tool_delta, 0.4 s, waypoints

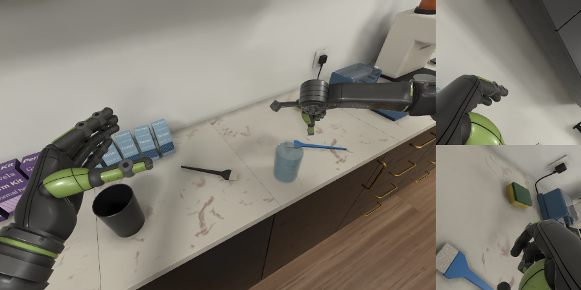R 290 473 588, 28 96 -3, 23 -4 97, 22, tips 17 21 106, 17 73 107, 6 43 74, -10 40 66, -21 39 60. L -144 177 220, 77 -6 64, 64 14 -76, 96, tips 15 12 123, 21 -106 124, 4 -106 125, -13 -107 122, -28 -104 102. Camera 559, -5 67 74, 100 7 0

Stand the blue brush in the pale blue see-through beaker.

R510503566500493499499t500500499i500500500m500500500r500501499l500501499 L500500500500500500500
